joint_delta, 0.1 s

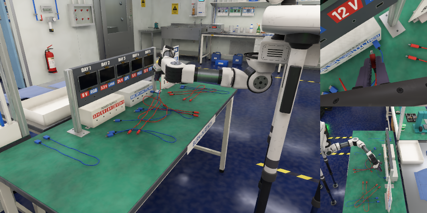R joints -24 93 85 89 -72 -72 -44, 870 -239 151, 46 -21 -86, -39 -92 1, 11. Torso joints 611. Base. Camera 165 1074 587, 42 -82 -39, -89 -46 -1

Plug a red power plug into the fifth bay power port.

R535516501469523459400489 B500500500
